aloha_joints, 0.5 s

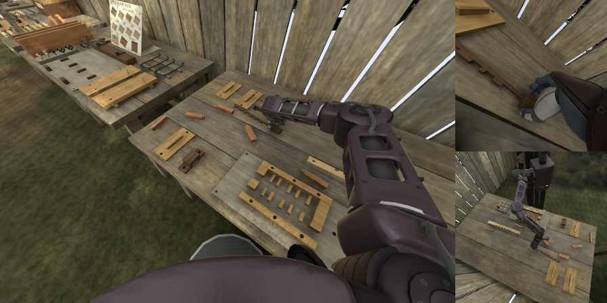R joints 83 34 -109 71 52 -69 101, 621 -257 18, 0 -1 -100, 67 -74 0, 29, tips 13 20 104, 20 61 105, 6 61 105, -8 33 53, -17 33 48. Torso joints 648. Base. Camera 124 -7 538, 58 -4 -82, -7 -100 0
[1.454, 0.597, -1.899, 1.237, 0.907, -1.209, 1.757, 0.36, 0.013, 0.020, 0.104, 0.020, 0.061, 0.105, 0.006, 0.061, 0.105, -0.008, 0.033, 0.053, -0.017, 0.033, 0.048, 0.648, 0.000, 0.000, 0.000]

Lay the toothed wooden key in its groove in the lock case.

[1.663, 0.702, -1.956, 1.466, 0.993, -1.235, 1.647, 0.18, 0.015, 0.041, 0.097, 0.019, 0.048, 0.102, 0.004, 0.048, 0.101, -0.008, 0.033, 0.051, -0.017, 0.033, 0.045, 0.649, 0.000, 0.000, 0.000]
